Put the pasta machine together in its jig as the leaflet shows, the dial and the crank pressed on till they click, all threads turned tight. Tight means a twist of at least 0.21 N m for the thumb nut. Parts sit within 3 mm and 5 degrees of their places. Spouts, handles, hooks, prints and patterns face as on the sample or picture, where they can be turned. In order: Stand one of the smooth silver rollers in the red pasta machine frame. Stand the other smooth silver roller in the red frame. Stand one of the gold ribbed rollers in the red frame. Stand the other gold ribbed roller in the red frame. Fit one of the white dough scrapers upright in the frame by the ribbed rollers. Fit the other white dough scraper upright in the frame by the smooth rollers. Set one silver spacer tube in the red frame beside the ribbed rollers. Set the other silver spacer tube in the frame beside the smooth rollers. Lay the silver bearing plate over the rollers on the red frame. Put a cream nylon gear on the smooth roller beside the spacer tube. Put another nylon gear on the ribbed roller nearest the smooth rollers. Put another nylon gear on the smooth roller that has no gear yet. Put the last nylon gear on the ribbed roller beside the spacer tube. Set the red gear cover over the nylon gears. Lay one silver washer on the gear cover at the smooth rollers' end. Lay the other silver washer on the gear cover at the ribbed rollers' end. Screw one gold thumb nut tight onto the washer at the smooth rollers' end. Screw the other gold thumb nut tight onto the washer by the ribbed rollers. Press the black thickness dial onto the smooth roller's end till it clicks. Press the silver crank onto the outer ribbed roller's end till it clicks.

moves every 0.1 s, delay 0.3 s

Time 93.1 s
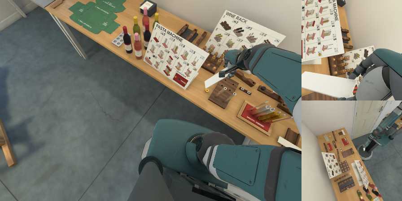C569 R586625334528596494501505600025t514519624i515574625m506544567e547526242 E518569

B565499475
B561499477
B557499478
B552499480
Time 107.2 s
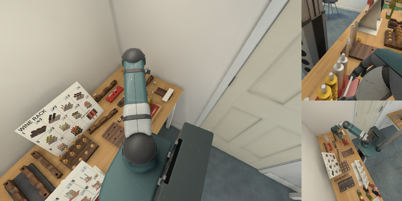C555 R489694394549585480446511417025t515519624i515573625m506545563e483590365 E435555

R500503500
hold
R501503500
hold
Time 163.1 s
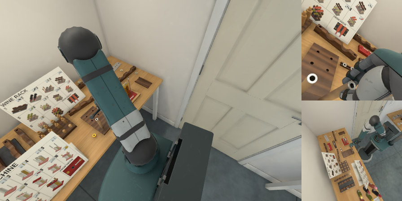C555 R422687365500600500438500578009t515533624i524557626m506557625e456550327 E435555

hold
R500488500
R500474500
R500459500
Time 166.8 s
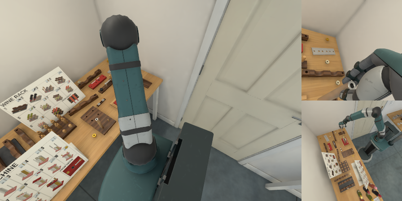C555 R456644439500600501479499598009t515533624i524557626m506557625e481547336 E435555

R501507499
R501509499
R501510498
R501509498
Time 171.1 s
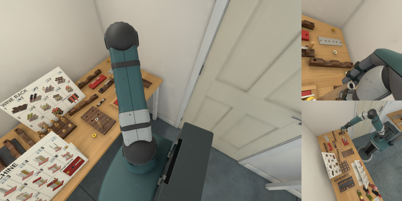C555 R458674435500600501480499598008t516533625i524557626m506556625e479558347 E435555

R500537500
R500529500
R500519499
R500512499
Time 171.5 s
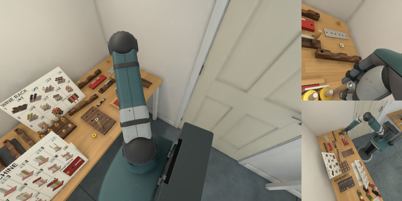C555 R458692435500600501480499598008t516533625i525557626m506556625e477569354 E435555

R500505500
R500502500
hold
hold
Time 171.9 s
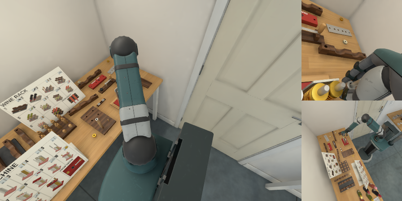C555 R458697435500600501480499598008t516533624i525556626m506556625e477573357 E435555

Rt501507498i499497499m500497499
Rt500501500i500500501m500500501
Rt500498500i500502500m500502500
Rt500496500i500504500m500504500
Rt500490499i501515499m500512499
Rt500489499i499515498m500514499
Rt499495500i499508499m500509500
Rm500503500
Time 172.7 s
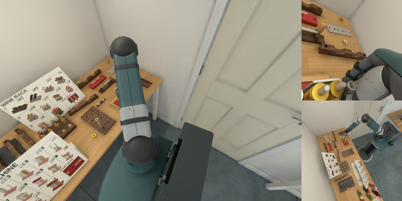C555 R458698435500600501480499598015t516530625i525560626m506560626e477573357 E435555

R500495500
R500487500t500501500i500499500
R500476500
R500466500
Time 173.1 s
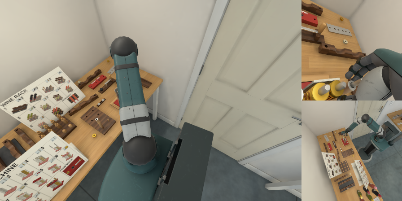C555 R458698435500600501480499598034t515523624i524571625m507571625e477573357 E435555

R500464500
R500469500
R500479500
hold
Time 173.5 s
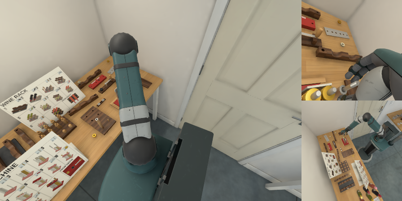C555 R458687435500600502480499598033t515523624i524571625m507571625e478565352 E435555

R500498500
hold
hold
R497495496500499500500t500496500i500504500m500504500
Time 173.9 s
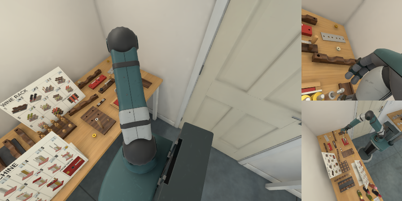C555 R458680435500600501480499598033t515523624i524571625m507571625e478561349 E435555

R494490490
R488491480500497500500
R483496471500496500500
R478500463500494500500
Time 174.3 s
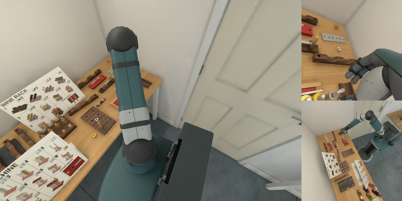C555 R457678433500600501479499598038t515521624i524574625m507574625e478559347 E435555

R474501457499493500500
R473500453499492500500
R472500452499492500500
R472500452499491500500
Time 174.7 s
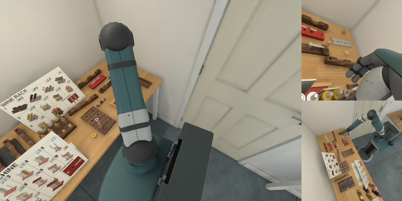C555 R449677419500600501472499596040t515519624i524575625m507575625e475554341 E435555

R472500453499491500500
R473500452499491500500
R474500451499490500500
R474500450500490500500
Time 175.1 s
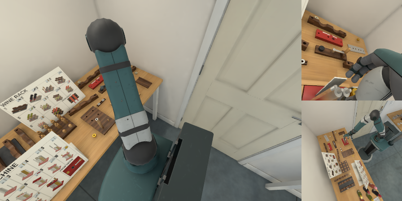C555 R438677399500600501460499592040t515519624i524575625m507575625e470548333 E435555

R474500450500489500500
R475500450499489500500
R475500449499488500500
R476500450499488500500
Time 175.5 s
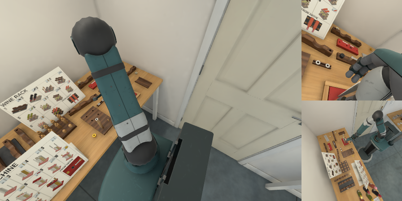C555 R428677379500600501447499585040t515519624i524575625m507575625e465544325 E435555

R477502452499488500500
R480508458499489500500
R483515466499491500500
R489521479499495500500
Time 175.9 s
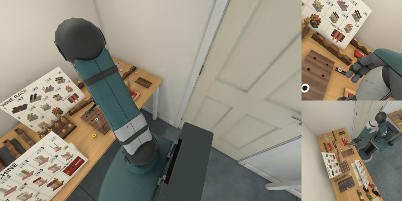C555 R419677360501600500433500574040t515519624i524575625m507575625e461542318 E435555

R494521490500498501500
R497514497500499501500
hold
hold
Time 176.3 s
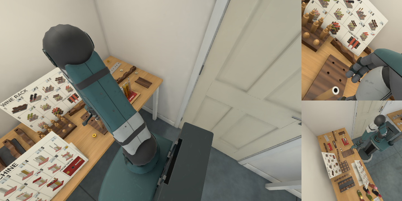C555 R415684350500600500427500568040t515519624i524575625m507575625e454546319 E435555

hold
hold
R499507502500500500500
R498515503
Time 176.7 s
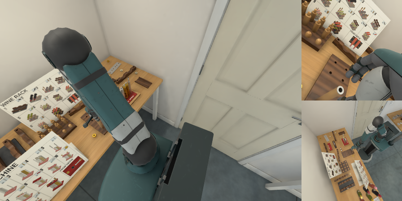C555 R414686350500600500427500568040t515519624i524575625m507575625e452547320 E435555

R498521503
R498522502
R500519501
R500514500
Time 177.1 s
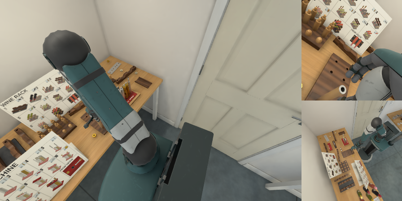C555 R414691351500600500427500568040t515519624i524575625m507575625e449552323 E435555

R500507500
hold
hold
hold
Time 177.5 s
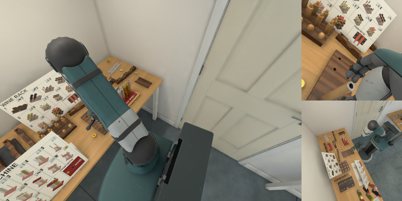C555 R413697351500600500427500568040t515519624i524575625m507575625e445557327 E435555

Rt500506500i500495500m500495500
hold
Rt500506500i500495500m500495500
Rt500504500i500495500m500495500
Rt500504500i500495500m500496500
Rt500504500i500495500m500495500
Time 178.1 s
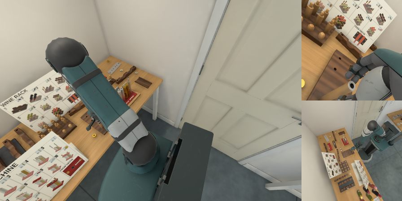C555 R413697351500600500427500568031t515524624i524570625m507570625e445557327 E435555

Rt500504500i500495500m500495500
Rt500504500i500495500m500495500
Rt500504500i500495500m500495500
Rt500504500i500495500m500495500
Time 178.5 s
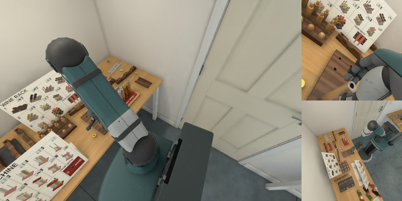C555 R413697351500600500427500568021t515529624i524564625m507565625e445557327 E435555

Rt500502500i500495500m500495500
Rt500500499i500494500m500501500
Rt500505499i499499499m500498499
Rt501511497i499498498m500496498
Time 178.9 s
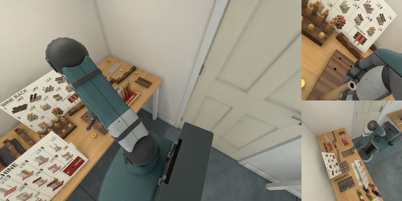C555 R413697351500600500427500568012t515532625i524558626m507560626e445557327 E435555

Rt501512497i499498498
Ri499496499m499495498
R500498500
R500495500i499495499
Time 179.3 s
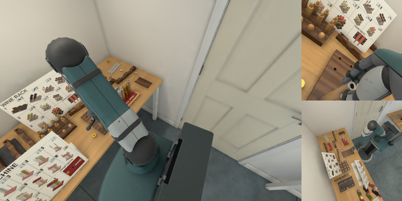C555 R413697351500600500427500568010t515533624i524557625m507559625e445557327 E435555

R500489500i499495498
R500482500
R501479500t501510497m500495498
R500479500t501511496i498494498m500494497
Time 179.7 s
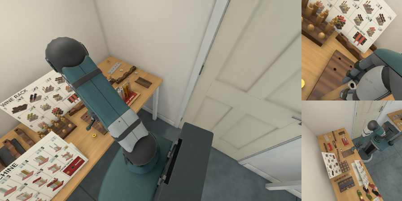C555 R413696351500600500427500568009t515534624i524557626m506559625e446555326 E435555

R500485500t502513496
R500492500
Ri499493498
hold
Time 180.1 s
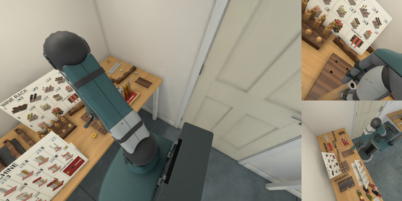C555 R413687351500600500427500568009t515534624i524557625m506559625e451548321 E435555

hold
R497490496500499500500
R494480491500497500500
R487474480500494500500
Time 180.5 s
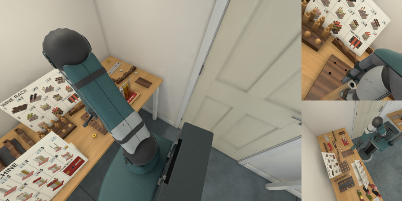C555 R413686351500600500427500568009t515535624i524557626m506559625e452548320 E435555

R481473470500491500500
R475472463500488501500
R473470460500487501500
R473469458500487501500
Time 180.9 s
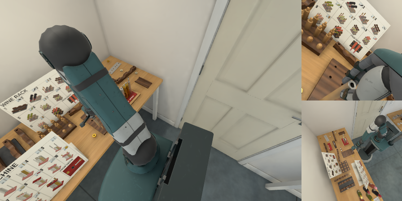C555 R410679346500600500423500564009t515534624i524557626m506559625e456541311 E435555

R474469456500487500500
R475470455499486500500
R475469455499487501500
R477470455499487501500
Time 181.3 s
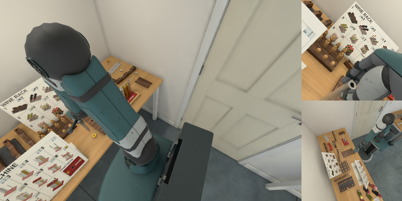C555 R399666330499600501413499549008t515534624i524557626m506559625e463535298 E435555

R479472457499488501500
R483477465500490500500
R487483474499493500500
R493491485
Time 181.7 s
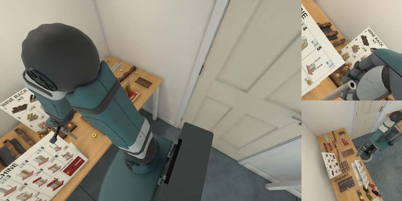C555 R390654313499600500405499532008t515535624i524557626m506559625e471531290 E435555

R497497493499499501500
R499500498
hold
B499500499
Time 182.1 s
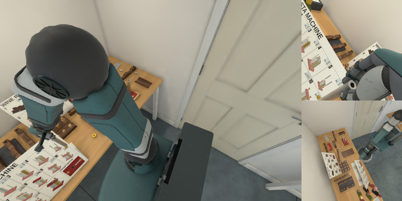C555 R386648305499600500403499524008t515535624i524557626m506559625e473531288 E435555

B495500491
B486500477
R501499501 B476501459
B467502444
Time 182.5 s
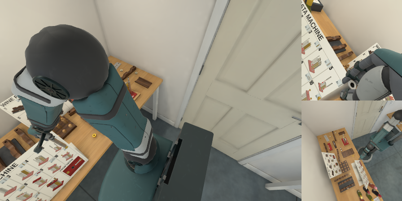C555 R386648304498600500403498524008t515535624i524557626m506559625e473531288 E435555

Rt501512497i498492497m500494498 B460502434
R501500500500500500500 B456503429
R501500500 B455503427
B457503429
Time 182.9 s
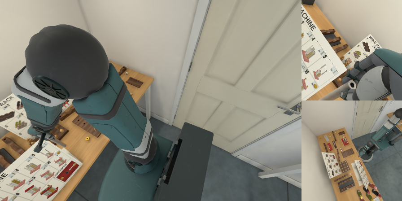C555 R386648304498600500403498524008t515535624i524557626m506559625e475531287 E435555

B462502438
B469502448
R499500500 B477501462
B487501479
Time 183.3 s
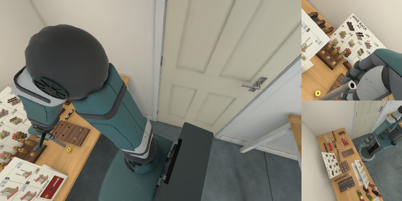C555 R386648304498600500403498524009t515534625i524557625m506559625e474531288 E435555

R499500500 B498500491
R498500499 B511500487
B523500472
R498501502 B534499455
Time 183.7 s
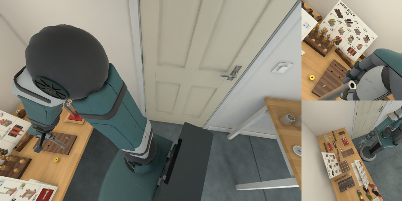C555 R386648304498600500403498524009t515534625i524557625m506559625e472531288 E435555

B543498442
R499500502 B550497432
B555497426
R500500502 B558496423
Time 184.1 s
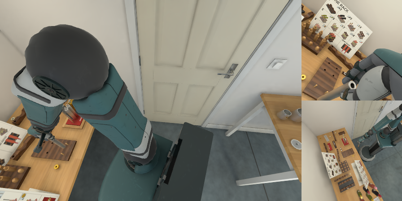C555 R386648304498600500403498524009t515534625i524557625m506559625e471531290 E435555

B558496423
B555496427
B549497436
B542498446
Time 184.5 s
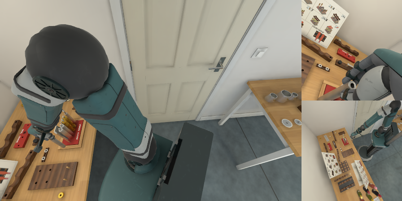C555 R386648305498600500403498524009t515534625i524557625m506559625e471531290 E435555

R501499499 B532499459
R501499499t503512496 B521499472
hold
R503499498
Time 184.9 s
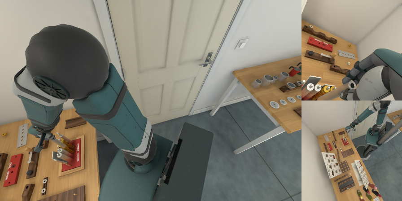C555 R386649305498600500403498524008t515534625i524557625m506559625e472531289 E435555

R502499498
hold
hold
hold
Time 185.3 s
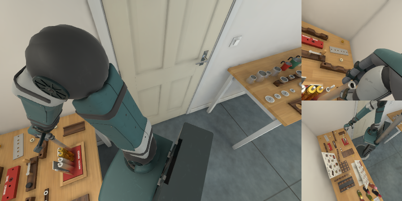C555 R386648304498600500403498524008t515534624i524557625m506558625e473531288 E435555

hold
E502500
E516502
E542505
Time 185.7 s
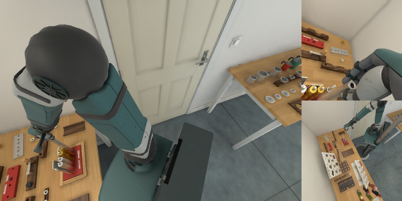C555 R386648304498600500403498524008t515534624i524557625m506558625e473531288 E435555

E576510
E609514
E635517
E651519
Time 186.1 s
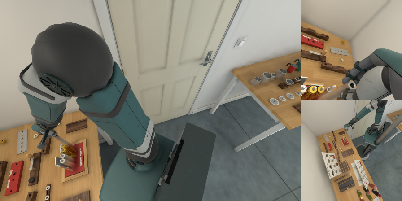C555 R393648314498600500405498532008t515534624i524557625m506558625e478531290 E440555

E654519
E645518
E624516
E593512
